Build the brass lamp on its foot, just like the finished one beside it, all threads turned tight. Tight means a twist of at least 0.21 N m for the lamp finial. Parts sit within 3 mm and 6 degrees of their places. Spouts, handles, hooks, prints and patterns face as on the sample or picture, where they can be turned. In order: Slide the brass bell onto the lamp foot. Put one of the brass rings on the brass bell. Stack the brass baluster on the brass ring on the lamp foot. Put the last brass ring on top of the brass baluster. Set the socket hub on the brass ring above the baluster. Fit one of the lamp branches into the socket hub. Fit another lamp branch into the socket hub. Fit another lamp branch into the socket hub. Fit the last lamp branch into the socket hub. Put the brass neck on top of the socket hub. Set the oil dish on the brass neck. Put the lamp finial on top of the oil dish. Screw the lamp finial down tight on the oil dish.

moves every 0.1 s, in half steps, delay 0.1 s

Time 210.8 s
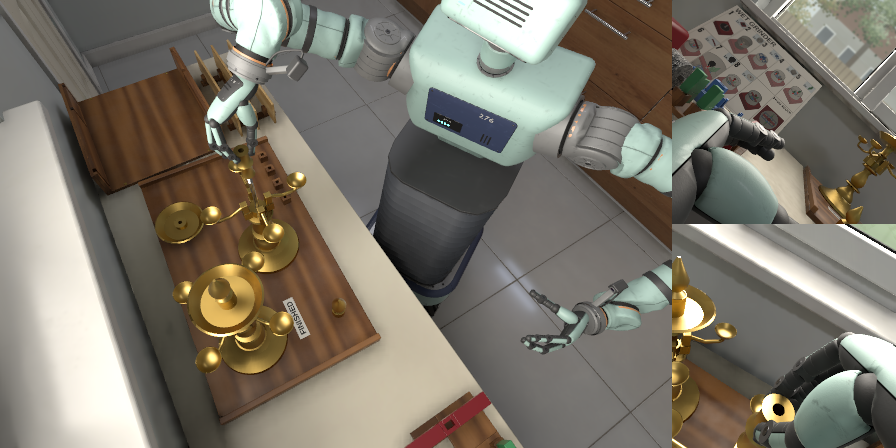C561 R466623348515595471411500454012t512526605i518551606m503551605e456617433 L599686301408491538537509592081t513510603i518411604m503411605e696651337

R501502502
R502504499
R501506502
R501506502
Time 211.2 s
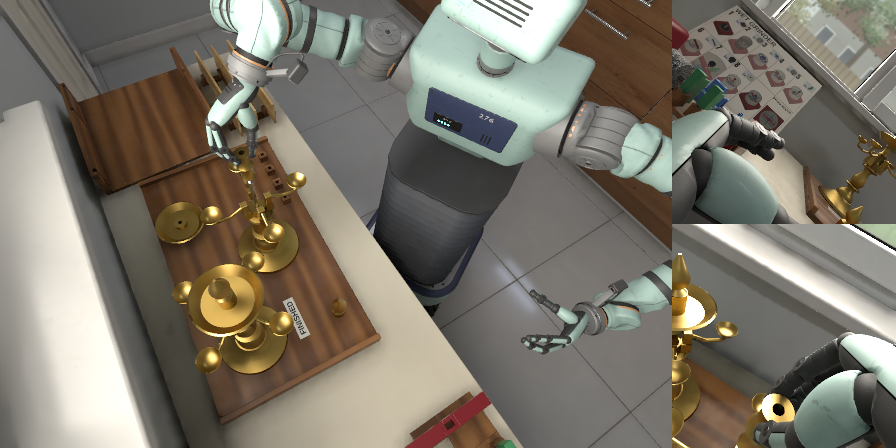C561 R467625348515595471411500454012t512526605i518551606m503551605e455617433 L599686301408491538537509592081t513510603i518411604m503411605e696651337

R499504503
R499504503
R502502503
hold
